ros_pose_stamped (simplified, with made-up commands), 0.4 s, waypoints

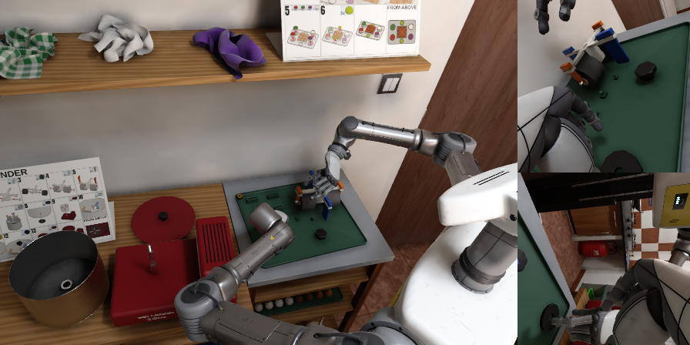R 566 -277 1019, 39 63 -67, -83 55 4, 31, tips 13 18 134, 16 84 135, 7 47 80, -11 43 71. L 561 -124 885, 0 0 -100, -32 95 0, 53, tips 11 -3 133, 16 -99 136, 7 -47 80, -11 -43 71. Base. Camera 96 530 1915, 49 -55 -67, -70 -71 7
right_pose: {position: {x: 0.5657, y: -0.2775, z: 1.0188}, orientation: {x: -0.425, y: 0.809, z: 0.206, w: 0.349}}
right_gripper: {position: 0.0311}
right_thumb: {thumb_x: 0.0132, thumb_y: 0.0181, thumb_z: 0.1340}
right_index: {index_x: 0.0162, index_y: 0.0840, index_z: 0.1350}
right_middle: {middle_x: 0.0068, middle_y: 0.0468, middle_z: 0.0797}
right_ring: {ring_x: -0.0107, ring_y: 0.0434, ring_z: 0.0711}
left_pose: {position: {x: 0.5608, y: -0.1245, z: 0.8848}, orientation: {x: 0.162, y: -0.987, z: 0.000, w: 0.002}}
left_gripper: {position: 0.0533}
left_thumb: {thumb_x: 0.0109, thumb_y: -0.0032, thumb_z: 0.1335}
left_index: {index_x: 0.0160, index_y: -0.0985, index_z: 0.1357}
left_middle: {middle_x: 0.0071, middle_y: -0.0468, middle_z: 0.0801}
left_ring: {ring_x: -0.0106, ring_y: -0.0432, ring_z: 0.0712}
base: {forward: 0.0000, left: 0.0000, turn_left: 0.000}

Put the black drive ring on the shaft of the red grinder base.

right_pose: {position: {x: 0.5658, y: -0.2774, z: 1.0187}, orientation: {x: -0.425, y: 0.809, z: 0.206, w: 0.348}}
right_gripper: {position: 0.0319}
right_thumb: {thumb_x: 0.0131, thumb_y: 0.0183, thumb_z: 0.1340}
right_middle: {middle_x: 0.0069, middle_y: 0.0468, middle_z: 0.0798}
right_ring: {ring_x: -0.0108, ring_y: 0.0432, ring_z: 0.0706}
left_pose: {position: {x: 0.5782, y: -0.1047, z: 0.8580}, orientation: {x: 0.395, y: -0.919, z: 0.001, w: 0.000}}
left_gripper: {position: 0.0535}
left_thumb: {thumb_x: 0.0112, thumb_y: -0.0029, thumb_z: 0.1335}
left_index: {index_x: 0.0167, index_y: -0.0990, index_z: 0.1349}
left_middle: {middle_x: 0.0071, middle_y: -0.0468, middle_z: 0.0802}
left_ring: {ring_x: -0.0107, ring_y: -0.0440, ring_z: 0.0708}
base: {forward: 0.0000, left: 0.0003, turn_left: 0.000}
